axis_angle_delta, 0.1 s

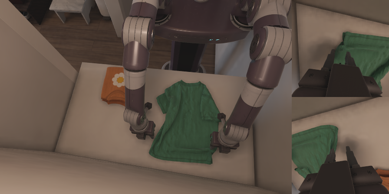R 573 -175 87, 15 14 -98, 0 -99 -15, 36. L 583 135 81, 17 0 -99, 0 -100 0, 36. Base. Camera 677 -88 916, -32 -14 -94, -15 98 -9

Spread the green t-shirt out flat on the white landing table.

right position: -2.3 -0.6 0.9; rotation: -0.72 0.69 -0.01 3.0
left position: -1.8 0.4 0.9; rotation: -0.04 1.00 0.00 1.9
base: 0.0 0.0 0.0
